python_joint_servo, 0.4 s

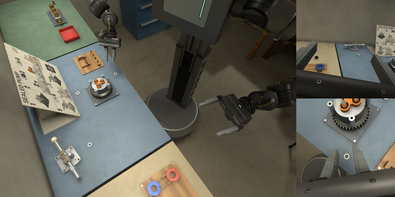R joints 65 72 -107 142 -26 -49 -84, 362 -288 129, 49 26 -83, 48 -88 0, 28. L joints -29 76 -7 133 18 -3 -127, 457 331 305, 84 -54 -7, -55 -84 -5, 110. Torso joints 868. Base. Camera 811 324 868, -43 -32 -84, -61 79 1
right.servo_j([1.133, 1.256, -1.859, 2.486, -0.455, -0.860, -1.464])
right.gripper.move(0.028)
left.servo_j([-0.514, 1.331, -0.122, 2.323, 0.308, -0.054, -2.210])
left.gripper.move(0.110)
torso.move(0.868)
base.move(0.000, 0.000, 0.000)

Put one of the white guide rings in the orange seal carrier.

right.servo_j([0.898, 1.242, -1.891, 2.365, -0.078, -0.794, -1.891])
left.servo_j([-0.514, 1.328, -0.123, 2.324, 0.308, -0.055, -2.214])
torso.move(0.869)
